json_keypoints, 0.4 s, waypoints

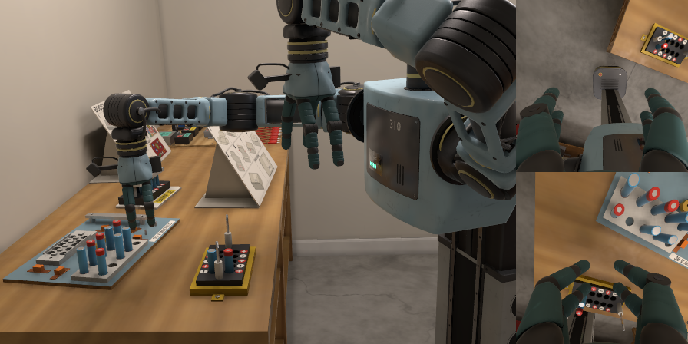R 568 -205 1005, -2 1 -100, -4 -100 -1, 32, tips 19 -24 131, 19 24 131, -19 24 131, -19 -24 131. L 308 102 1187, 0 0 -100, 0 -100 0, 112, tips 19 66 131, 19 -66 131, -19 -66 131, -19 66 131. Base. Camera 586 878 1390, -23 -93 -28, -97 26 -5
{"right": {"points": [570.1, -205.9, 1124.9, 568.9, -179.1, 1005.2, 567.1, -230.6, 1004.8], "thumb": [18.6, -24.0, 131.4], "index": [18.6, 23.8, 130.8], "middle": [-18.6, 23.7, 130.9], "ring": [-18.6, -23.9, 130.8]}, "left": {"points": [308.1, 101.7, 1307.0, 308.0, 36.1, 1186.9, 308.0, 167.8, 1187.1], "thumb": [18.6, 66.1, 131.0], "index": [18.6, -66.1, 131.0], "middle": [-18.6, -66.1, 131.0], "ring": [-18.6, 66.1, 131.0]}, "base": [0.0, 0.0, 0.000]}

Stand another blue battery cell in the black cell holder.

{"right": {"points": [641.7, -236.4, 1077.1, 642.5, -210.4, 957.1, 640.7, -262.4, 957.1], "thumb": [18.6, -23.9, 131.4], "index": [18.6, 24.3, 130.4], "middle": [-18.6, 24.0, 131.0], "ring": [-18.6, -23.2, 130.5]}, "left": {"points": [308.2, 102.0, 1306.9, 308.1, 36.2, 1186.9, 308.1, 167.9, 1187.0]}, "base": [-0.1, 0.0, 0.000]}
